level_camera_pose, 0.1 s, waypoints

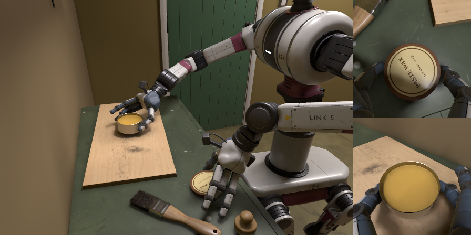R -177 432 781, -57 42 -71, -80 -11 59, 83, tips 0 -55 145, 23 78 145, 0 46 146, -23 79 144. L 76 464 498, -51 86 4, 6 0 100, 95, tips 0 57 145, 23 -103 128, 0 -55 147, -23 -103 128. Camera 483, -1 47 88, 100 2 0
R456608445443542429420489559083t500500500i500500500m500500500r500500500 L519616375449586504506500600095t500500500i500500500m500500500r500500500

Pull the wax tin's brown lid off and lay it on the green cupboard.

R456608445443542429420489558069t500538495m500448484 L519615374449586504506499600111t500511500m500489500
